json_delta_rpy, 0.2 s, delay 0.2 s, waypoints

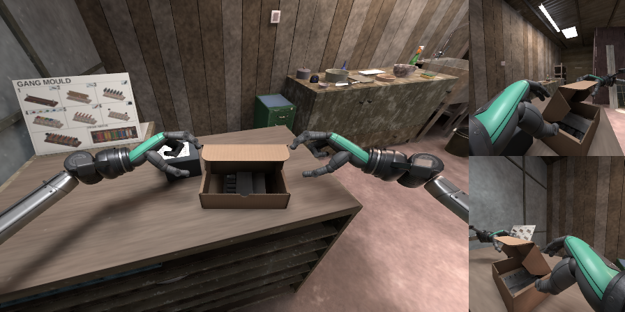R 497 -124 138, -2 84 -54, 70 39 59, 60, tips 15 10 124, 23 84 125, 6 85 125, -10 40 66, -21 39 60. L 476 159 138, 10 -84 -53, -74 29 -61, 60, tips 15 -9 124, 24 -84 125, 6 -84 125, -10 -40 66, -22 -39 59. Base. Head 6 32. Camera 146 9 423, 77 8 -63, 10 -100 -1

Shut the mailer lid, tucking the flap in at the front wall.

{"right": {"position": {"x": 9.3, "y": -0.8, "z": 0.0}, "rotation": {"roll": -4.9, "pitch": -2.6, "yaw": 3.4}, "grip": 0.94, "thumb": {"thumb_x": 0.0, "thumb_y": -17.2, "thumb_z": 0.1}, "index": {"index_x": 0.0, "index_y": 16.5, "index_z": 0.1}, "middle": {"middle_x": 0.0, "middle_y": 16.2, "middle_z": 0.0}, "ring": {"ring_x": 0.0, "ring_y": 0.0, "ring_z": 0.1}, "little": {"little_x": 0.0, "little_y": 0.1, "little_z": -0.3}}, "left": {"position": {"x": 2.4, "y": 0.0, "z": 14.4}, "rotation": {"roll": 4.8, "pitch": 1.8, "yaw": 2.4}, "thumb": {"thumb_x": 0.1, "thumb_y": -0.1, "thumb_z": 0.0}, "index": {"index_x": 0.0, "index_y": 0.1, "index_z": 0.0}, "middle": {"middle_x": 0.0, "middle_y": -0.2, "middle_z": 0.0}, "ring": {"ring_x": -0.1, "ring_y": -0.2, "ring_z": -0.8}, "little": {"little_x": 0.3, "little_y": 0.0, "little_z": -0.5}}, "base": {"forward": 0.0, "left": -0.5, "turn_left": 0.0}, "head": {"pan": -0.1, "tilt": 0.0}}
